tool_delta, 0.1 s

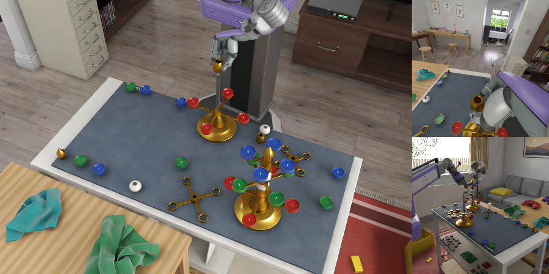R 39 823 1015, -30 86 -40, -79 1 61, 11, tips 15 22 122, 15 65 123, 7 32 70, -8 29 64, -17 31 56. Base. Camera 1163, 0 76 65, 100 0 0

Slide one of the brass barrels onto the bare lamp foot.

R472510496499500500489t502514496i501490498m500500501r500499499l500500501 B500500500
